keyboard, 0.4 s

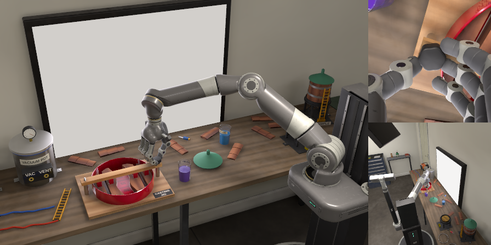R -118 1107 1564, 0 100 0, -78 0 -62, 25, tips 0 -22 175, 30 22 178, 0 26 179, -30 15 176. Base. Camera 1226, 0 51 86, 100 -1 0

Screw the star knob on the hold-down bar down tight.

> d2 f3 e10 x15 thumb 0 2 -1
